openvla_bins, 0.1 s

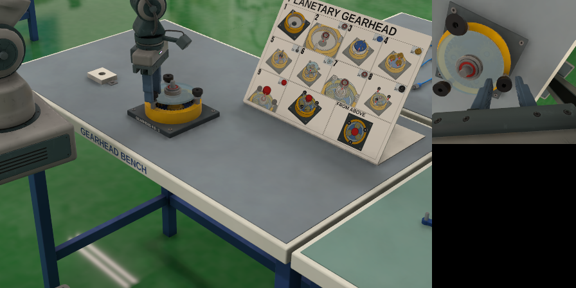R -151 -122 1715, 0 86 51, -30 48 -82, 38. Base. Camera 843, 1 -86 -50

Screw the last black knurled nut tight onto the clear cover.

129 128 128 129 90 106 87 128 128 128
